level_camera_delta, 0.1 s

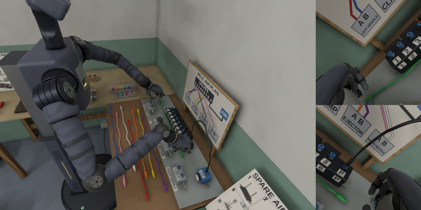R 157 732 532, 12 99 -2, 96 -11 26, 10, tips 18 29 106, 17 65 108, 7 44 74, -10 40 66, -22 40 59. L 22 728 968, 0 98 20, -96 5 -28, 10, tips 18 -29 106, 17 -65 108, 6 -43 74, -10 -40 66, -21 -39 60. Base. Camera 843, 3 63 78, 100 -4 0

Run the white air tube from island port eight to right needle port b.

R506513520487497499499t499499500i500500500m500500499r500500500l500500499 L495513544513497503500t500500500i500500500m500500500r500500500l500500500 B500500500
